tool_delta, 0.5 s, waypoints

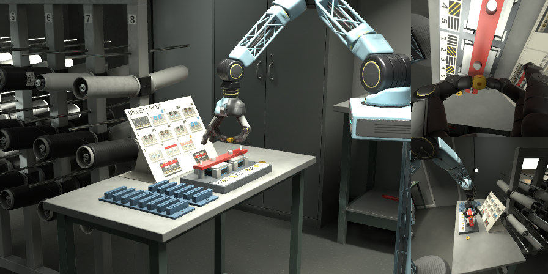R 98 531 2261, 1 100 1, -91 0 41, 23, tips 0 -25 157, 30 100 175, 0 22 159, -30 95 176. Base. Camera 1509, 0 22 98, 100 0 0

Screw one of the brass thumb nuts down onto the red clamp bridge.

R650521498500500422486t500514493i500500500m500477487r500500500
